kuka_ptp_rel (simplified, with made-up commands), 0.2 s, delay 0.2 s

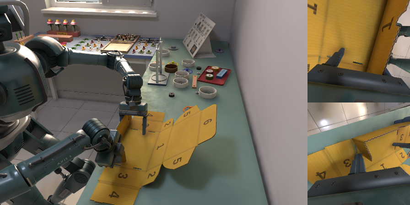R joints 70 47 -71 103 89 -73 55, 476 -123 804, 9 44 -90, 2 90 44, 0. L joints 74 36 -79 97 -95 78 -31, 475 83 776, 3 -29 -96, -100 1 -3, 84. Torso joints 252. Base. Camera 722 -722 1415, -16 84 -51, 98 19 0

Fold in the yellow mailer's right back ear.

R: PTP_REL {A1 -1.92, A2 -0.04, A3 3.76, A4 -11.22, A5 8.13, A6 -0.78, A7 -13.12}
R: GRIP(0.1)
L: GRIP(83.3)
